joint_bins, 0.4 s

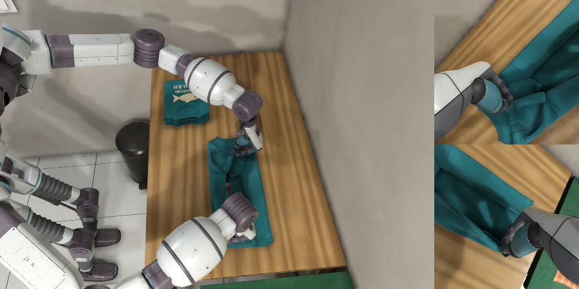R joints 76 42 -57 85 63 -92 35, 715 -266 41, -60 1 -80, 80 -1 -60, 0, tips 22 49 154, 30 65 156, 9 62 155. L joints 95 24 -81 69 72 -82 32, 798 80 49, -54 12 -83, -81 17 56, 0, tips 21 -49 154, 31 -63 155, 6 -62 154. Torso joints 472. Base. Camera 684 -688 1181, 2 58 -81, 100 -9 -3

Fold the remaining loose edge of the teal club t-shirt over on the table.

130 125 128 122 127 128 125 0 128 128 128 128 128 128 128 128 128 128 126 128 124 128 129 126 0 128 128 128 128 128 128 128 128 128 128 128 128 128
